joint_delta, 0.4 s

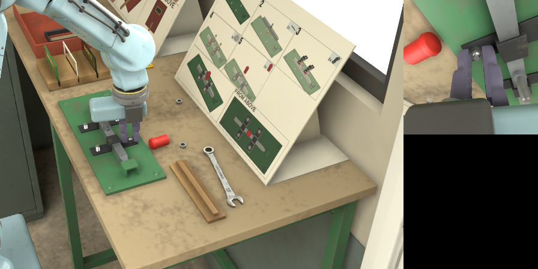R joints -42 17 -19 121 -5 50 108, 418 178 946, 1 0 -100, -98 21 -1, 12. Torso joints 460. Camera 111 -741 1667, 36 72 -60, 90 -43 2

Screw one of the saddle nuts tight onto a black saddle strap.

R447502434507531498760488
